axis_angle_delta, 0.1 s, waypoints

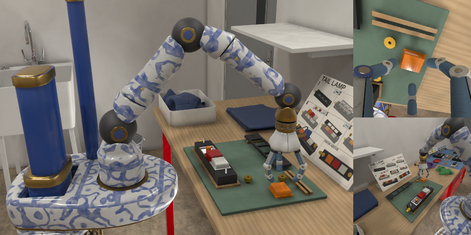R 549 -22 79, 0 0 -100, -4 -100 0, 63, tips 0 -40 147, 35 20 147, -34 20 147. Base. Camera 243 -1056 676, -1 93 -36, 100 0 -3

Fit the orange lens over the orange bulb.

position: 0.1 0.0 -0.4; rotation: 0.00 0.00 1.00 11.0; gripper: 6.4; thumb: 0.0 0.0 0.0; index: 0.1 0.0 0.0; middle: -0.1 0.0 0.0
base: 0.0 0.1 0.0
